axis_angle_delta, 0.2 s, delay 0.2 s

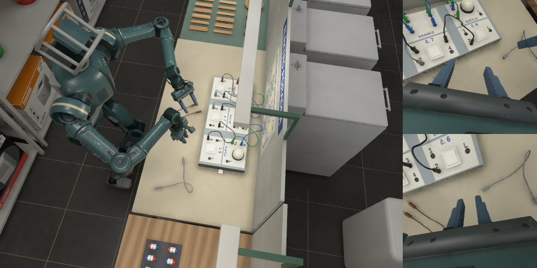R 537 -132 175, 27 -1 -96, -9 -100 -1, 23. L 535 46 195, 53 -39 -75, -60 -80 0, 60. Base. Camera 697 -827 1572, -5 47 -88, 99 17 3

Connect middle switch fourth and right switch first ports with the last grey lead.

right position: 0.3 -2.1 -1.9; rotation: 0.18 0.56 -0.81 33.9
left position: -3.1 -5.4 -0.9; rotation: -0.44 -0.53 -0.72 7.0
base: 0.0 0.0 0.0
